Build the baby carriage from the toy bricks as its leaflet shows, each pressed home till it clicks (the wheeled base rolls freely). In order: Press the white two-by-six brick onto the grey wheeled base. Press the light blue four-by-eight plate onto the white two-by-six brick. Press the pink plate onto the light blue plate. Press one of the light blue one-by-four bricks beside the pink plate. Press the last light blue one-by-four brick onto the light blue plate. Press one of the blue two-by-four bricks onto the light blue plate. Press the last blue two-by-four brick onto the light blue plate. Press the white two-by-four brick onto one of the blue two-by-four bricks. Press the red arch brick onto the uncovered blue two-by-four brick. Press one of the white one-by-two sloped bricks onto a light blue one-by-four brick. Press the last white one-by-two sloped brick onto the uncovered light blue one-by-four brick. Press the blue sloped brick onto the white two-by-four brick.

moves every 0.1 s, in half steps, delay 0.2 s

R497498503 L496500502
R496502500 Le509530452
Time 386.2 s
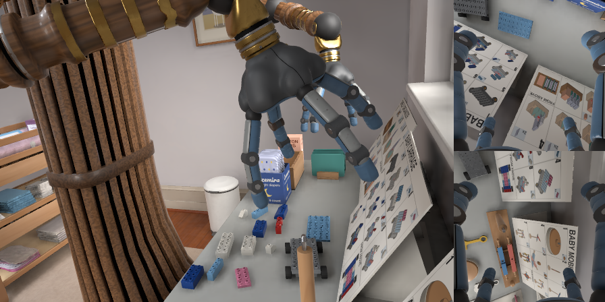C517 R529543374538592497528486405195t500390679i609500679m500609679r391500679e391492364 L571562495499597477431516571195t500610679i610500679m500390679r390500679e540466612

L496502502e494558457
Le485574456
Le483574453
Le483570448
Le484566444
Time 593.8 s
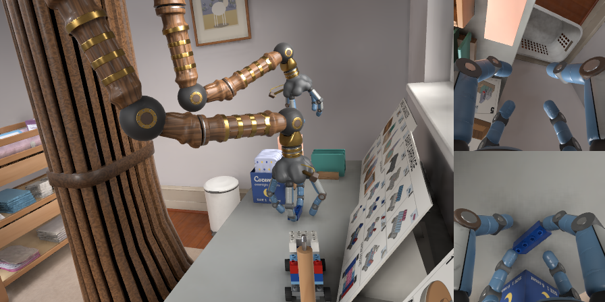C517 R538626489500600500409500541076t500452679i541500680m500547678r459500681e436532452 L577577609532594513433513573080t500550679i550500679m500450679r450500679e454538566

Ri488500497r513500496
Ri486500496
Ri485500495r512500496
Ri484500494
Ri484500494
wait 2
R493486494500502500500
R493470485501508497500
R491460465502522490500
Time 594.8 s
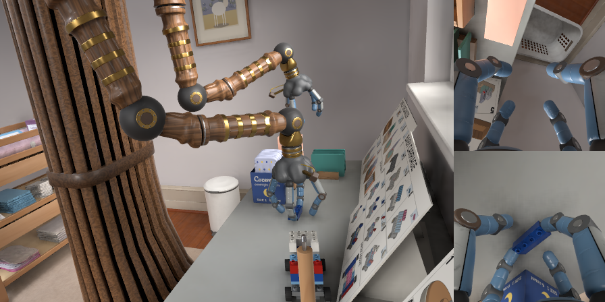C517 R538625489500600500409500541076t500452679i538500681m500547678r460500681e436533452 L577577609532594513433513573080t500550679i550500679m500450679r450500679e454538566

R486458440504536485500
R481454419507548482500
R482450405508554479500
R482450401507554482500
R484452400509554485500
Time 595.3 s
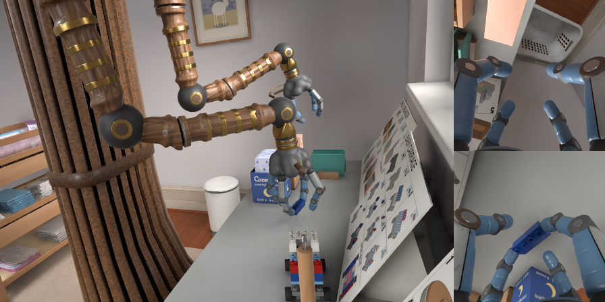C517 R536612474513599503427508568076t500452679i538500681m500548678r460500681e415538454 L577577609532594513433513573080t500550679i550500679m500450679r450500679e454538566

R484452400507554492500
R485452397507554501500
R487454396508556512500
R488460396506554519500
R489474402506550524500
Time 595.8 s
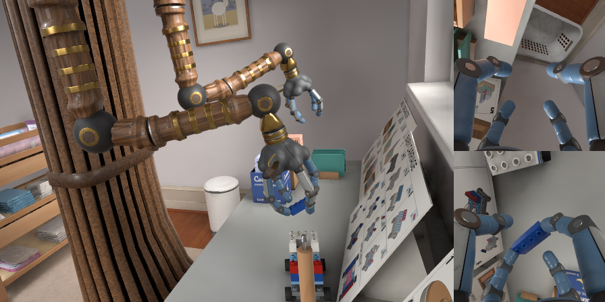C517 R532598446521598501471505596076t500452679i538500681m500548678r460500681e408538454 L577577609532594513433513573080t500550679i550500679m500450679r450500679e454538566

R491488412504544524500
R491500432502534519500
R493506450501524513500
R494508472500514509500
R495506485500506504500
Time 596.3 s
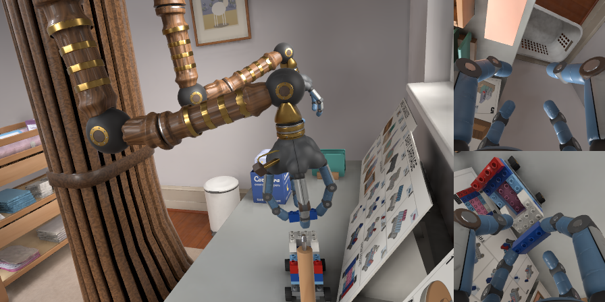C517 R529594423503600500511499599076t500452679i538500681m500548678r460500681e419537446 L578577609532594513433513573080t500550679i550500679m500450679r450500679e454538566

hold
hold
R496504502498500501500
hold
R498502501
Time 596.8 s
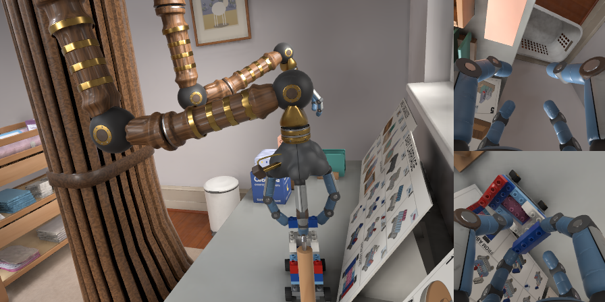C517 R529594420500600500516500599076t500452679i538500681m500548678r460500681e421536445 L577577609532594513433513573080t500550679i550500679m500450679r450500679e454538566

hold
hold
R495518502
R494530505
R495530502
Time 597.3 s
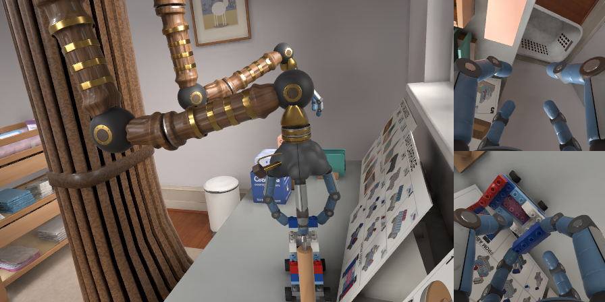C517 R529595420500600500516500599076t500452679i538500681m500548678r460500681e421536445 L577577609532594513433513573080t500550679i550500679m500450679r450500679e454538566

R498522501
R496516500
R496510500
R497508499
R498508501
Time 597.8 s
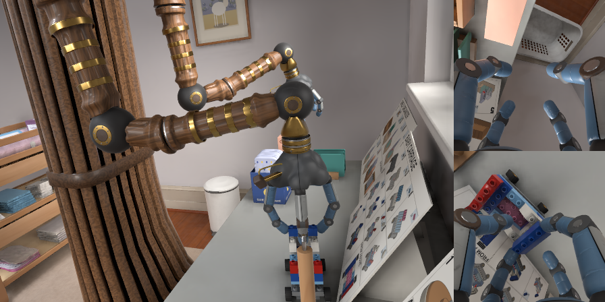C517 R529600421500600500516500599076t500452679i538500681m500548678r460500681e420536446 L577577609532594513433513573080t500550679i550500679m500450679r450500679e454538566

hold
hold
hold
hold
Ri509500500r490500500
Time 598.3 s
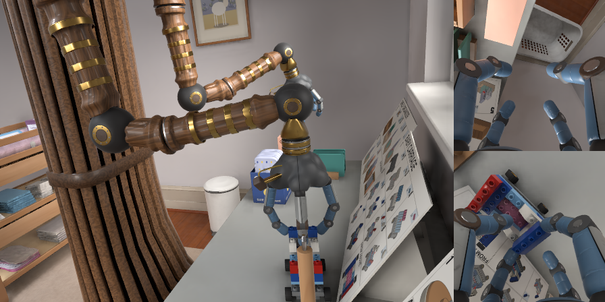C517 R529601421500600500516500599076t500452679i538500681m500548678r460500681e420536446 L577577609532594513433513573080t500550679i550500679m500450679r450500679e454538566

Ri507500499r491500499
Ri507500498
Ri509500499r494500499
Ri506500500r498500499
hold
hold
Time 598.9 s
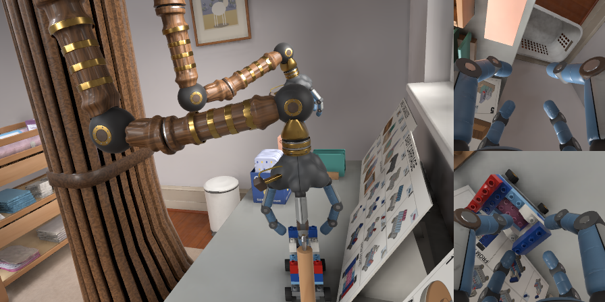C517 R529601421500600500516500599076t500452679i548500679m500548678r450500680e420536446 L577577609532594513433513573080t500550679i550500679m500450679r450500679e454538566

hold
hold
R496490500
R496478502
R500480509
R500488515
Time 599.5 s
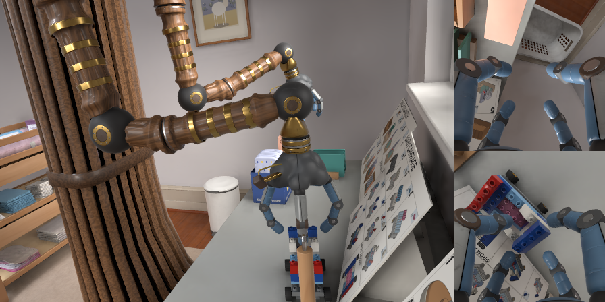C517 R529598421500600500516500599076t500452679i550500679m500548678r451500679e420536446 L577577609532594513433513573080t500550679i550500679m500450679r450500679e454538566

R499494512
hold
R496504500502498499500
hold
hold
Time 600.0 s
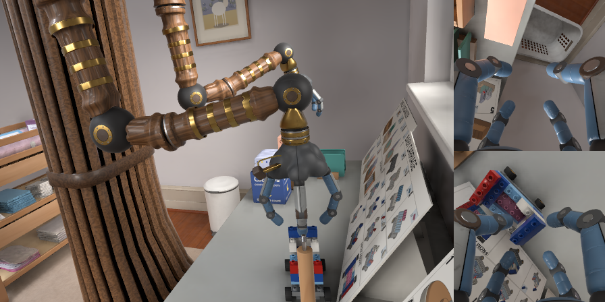C517 R529596423500600500516500599076t500452679i550500679m500548678r451500679e420536446 L577577609532594513433513573080t500550679i550500679m500450679r450500679e454538566

R498502501t500506500i490500500m500495500r510500500
Ri493500502r507500502
Rt500504500i493500501r507500501
Ri493500501r507500501
Ri493500501r507500501
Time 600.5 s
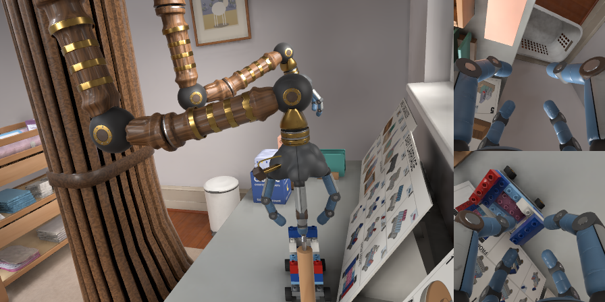C517 R529596423500600500515500599066t500458679i543500681m500543678r458500681e420536446 L577577609532594513433513573080t500550679i550500679m500450679r450500679e454538566

Ri493500501r507500501
Ri493500501r507500501
Ri493500500r508500500
Ri491500499r509500499
Ri490500498r511500497
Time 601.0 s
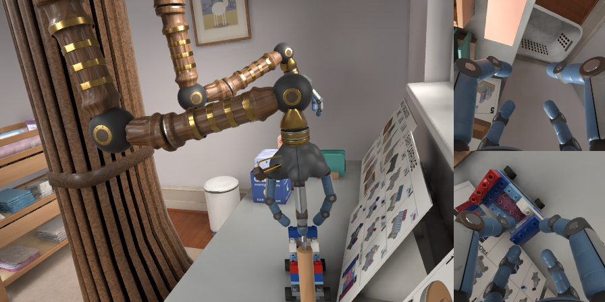C517 R529596423500600500515500599065t500458679i533500682m500543678r468500682e420536446 L577577609532594513433513573080t500550679i550500679m500450679r450500679e454538566

Ri490500498r511500497
Ri491500498r508500498
Rr505500499
R496504500
R496506500
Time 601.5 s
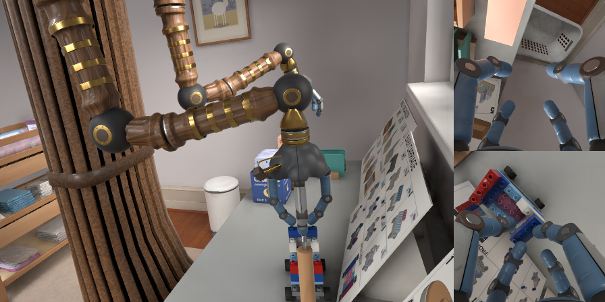C517 R529596423500600500515500599065t500458679i519500680m500543678r482500679e420536446 L577577609532594513433513573080t500550679i550500679m500450679r450500679e454538566

R498510501
R498516501
R497526499
R496536500
R494536501r498500501
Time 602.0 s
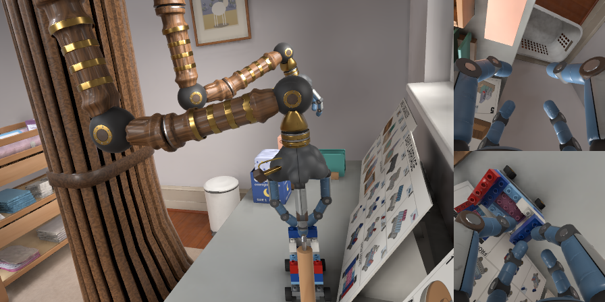C517 R530598423501600500515500599065t500458679i516500678m500543678r484500678e420536446 L577577609532594513433513573080t500550679i550500679m500450679r450500679e454538566

Ri505501503r494501503
Ri507502504r491501505
R493524503i509503505r490502505
R493510503i510503506r489502506
R493494503
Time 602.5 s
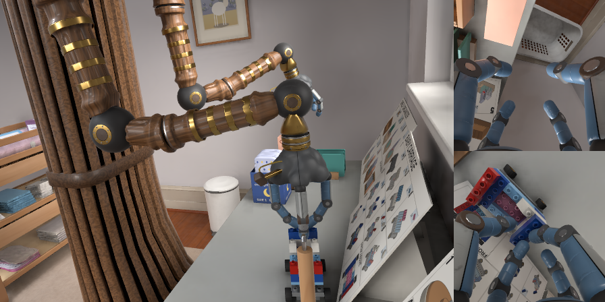C517 R530599423501600500516500599065t500458679i512500676m500543678r487500676e420536446 L577577609532594513433513573080t500550679i550500679m500450679r450500679e454538566

R494494501i506498504r495499504
Ri504496502r499497501
Ri499496500r504497499
R496502502i498499498r506498497
Ri496501497r503500498
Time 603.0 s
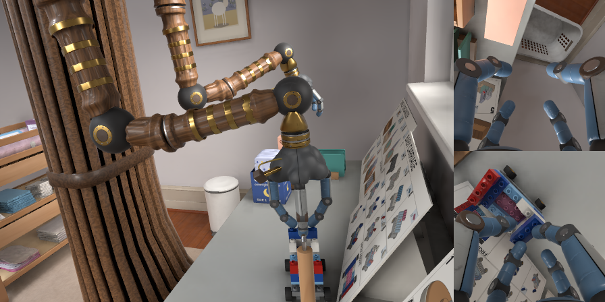C517 R529598423500600500515500599065t500458679i519498680m500543678r481499680e420537446 L577577609532594513433513573080t500550679i550500679m500450679r450500679e454538566

R496500500t500506500i514502499m500494500r485502500
R489484494499500498500t500501500i525501501m500499501r473502501
R479468487497502493500t500493500i528501501m500506500r471501500
R459458477493506479500t500486500i524500500m500514500r475500500
R439454466490510467500t500483500i521500500m500517500r479500500
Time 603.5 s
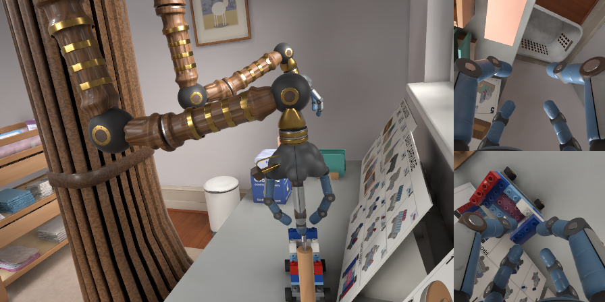C517 R527594422503600499516500599065t500458679i538500679m500542679r462500679e417537447 L577577609532594513433513573080t500550679i550500679m500450679r450500679e454538566

R421448456490514463500t500483500i519500500m500518500r481500500
R410446446489518466500t500483500i518500500m500517500r482500500
R405446439492522477500m500512500
R405448439495522494500
R406452437497522503500r498500500
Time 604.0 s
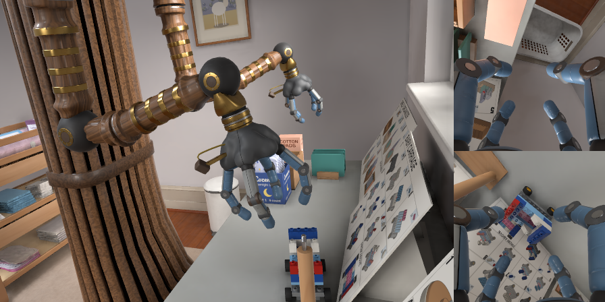C517 R508577409530595488531502595116t500432679i567500679m500567679r432500679e390537464 L577577609532594513433513573080t500550679i550500679m500450679r450500679e454538566

R407458434498522510500
R412466441497518508500
R423476449497514503500
R440488463498510501500
R455498474
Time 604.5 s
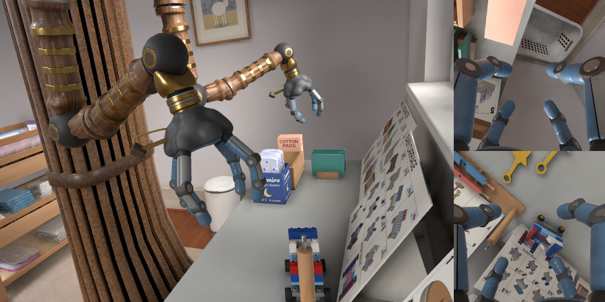C517 R485565393524595481547506588120t500430679i569500679m500569679r431500679e384536469 L577577609532594513433513573080t500550679i550500679m500450679r450500679e454538566

R476502486
R491504495
hold
hold
hold
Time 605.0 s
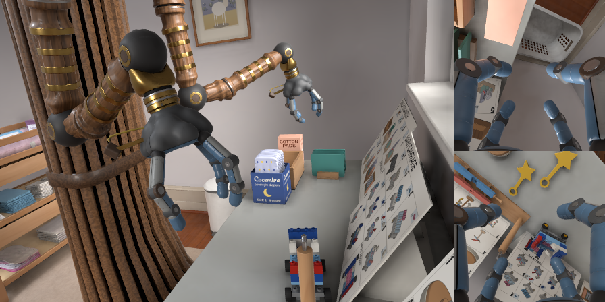C517 R479565389523595480549507587120t500430679i569500679m500569679r431500679e383536470 L577577609532594513433513573080t500550679i550500679m500450679r450500679e454538566

hold
hold
hold
R496506500
hold
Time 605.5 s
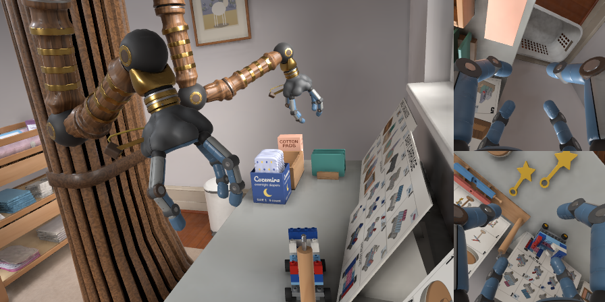C517 R479564389523595480549507587120t500430679i569500679m500569679r431500679e383536470 L577577609532594513433513573080t500550679i550500679m500450679r450500679e454538566

hold
hold
hold
hold
hold
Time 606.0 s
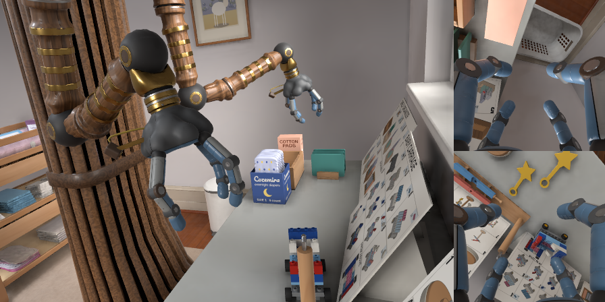C517 R479565389523595480549507587120t500430679i569500679m500569679r431500679e383536470 L577577609532594513433513573080t500550679i550500679m500450679r450500679e454538566

done
